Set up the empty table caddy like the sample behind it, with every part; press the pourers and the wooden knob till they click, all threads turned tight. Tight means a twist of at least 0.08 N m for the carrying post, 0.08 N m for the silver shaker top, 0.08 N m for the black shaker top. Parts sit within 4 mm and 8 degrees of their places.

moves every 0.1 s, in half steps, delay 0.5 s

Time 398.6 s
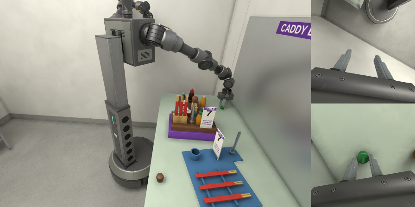C531 R641667518500600500400500510030e584567507 L481559636500600500402500481060e427475663

hold
R501490498
R500478497
R495466496
R489460492
R480464483
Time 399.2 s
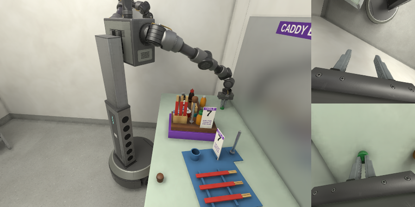C531 R641667518500600500400500510010e584567507 L481559636500600500402500481060e427475663

R468470477
R452474470
R442474468
R433472474
R427468484
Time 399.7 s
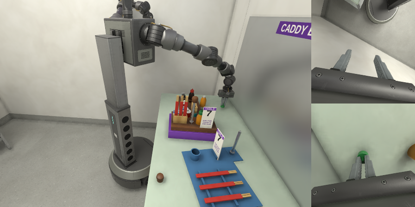C531 R639660516500600500400500510010e591554495 L481559636500600500402500481060e427475663

R425466498
R429466516
R438464531
R447462546
R457466553
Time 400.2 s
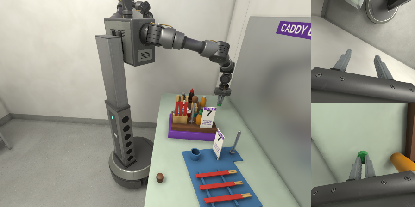C531 R625652509501600500400501510010e592545470 L481559636500600500402500481060e427475663

R465474556
R473488547
R481496540
R486500529
R490502520e503496520
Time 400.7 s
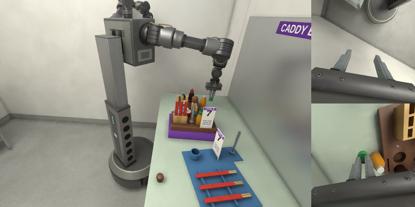C531 R610643514500600500400500510010e592541466 L481559636500600500402500481060e427475663

R496502509
hold
hold
hold
R499504502
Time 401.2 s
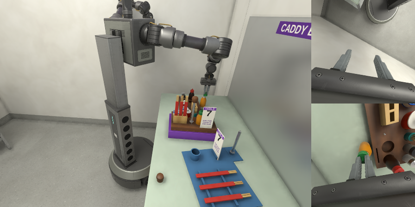C531 R602640527500600500400500510010e594541475 L481559636500600500402500481060e427475663

R499510502
R500512503
R500510503
R500510500
R498510499
R498514499
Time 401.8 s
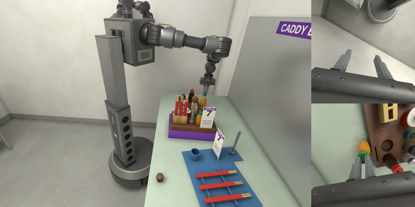C531 R602640528500600500400500510010e594541476 L481559636500600500402500481060e427475663

R501514498
R503506500
hold
hold
R500504500
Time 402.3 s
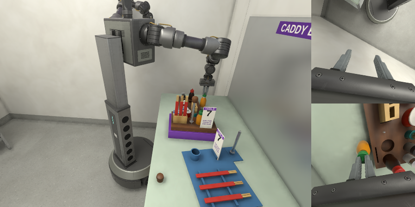C531 R602643528500600500400500510010e593543477 L481559636500600500402500481060e427475663

R500508500
R500512500
R500516500
R500522500
R500526500
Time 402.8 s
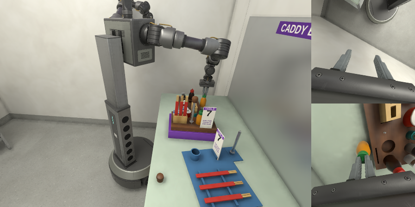C531 R602644528500600500400500510010e593543477 L481559636500600500402500481060e427475663

R501530498
R503534500
R506504502
R504504501
hold
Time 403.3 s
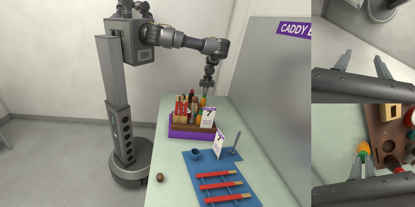C531 R602644528501600500400501510010e593543477 L480559636500600500402500481060e427475663

hold
hold
hold
R498502499
R498488499
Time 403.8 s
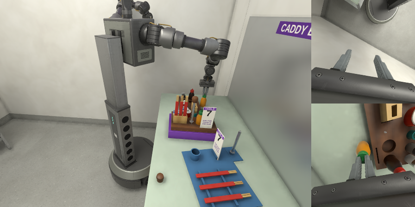C531 R603644529500600500400500510010e593543477 L481559636500600500402500481060e427475663

R496472499
R490454503
R476450505500498500500
R453462510
R432480515500498500500
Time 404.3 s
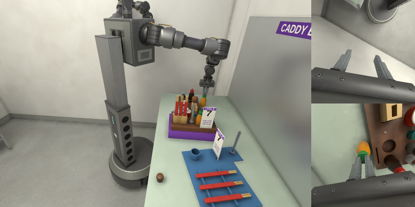C531 R602644528500600500400500510010e593543477 L481559636500600500402500481060e427475663

R423494518
R425504518e501506526
R441508514
R461506509
R479504505
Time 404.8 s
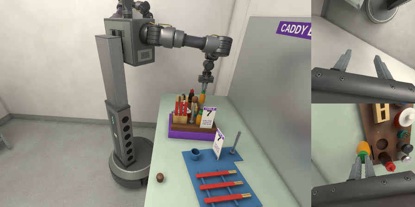C531 R595635530500600500400500509010e594539476 L481559636500600500402500481060e427475663

R496500502500498500500
hold
hold
hold
hold
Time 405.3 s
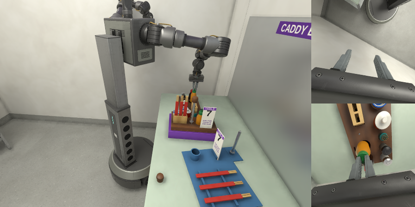C531 R579636534500600500400500508010e594541481 L481559636500600500402500481060e427475663

R499502502
R498508503
R497510500
R498510499
R500510500
R500512500
